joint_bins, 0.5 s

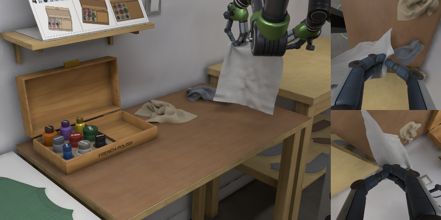R joints -49 -37 143 -43 -107 -17, 326 -156 1125, 74 10 -67, 21 91 37, 0, tips 0 -1 140, 12 2 143, -12 7 145. L joints -42 17 100 -27 -87 -142, 502 -90 1125, 0 0 -100, 100 4 0, 0, tips 0 6 142, 12 -8 144, -12 -12 146. Torso joints 826. Base. Camera -589 1193 1527, 70 -60 -39, -64 -77 1

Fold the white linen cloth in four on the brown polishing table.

139 119 129 146 126 163 0 128 128 128 128 128 128 128 128 128 112 147 94 146 154 104 0 128 128 128 128 128 128 128 128 128 128 128 128 128
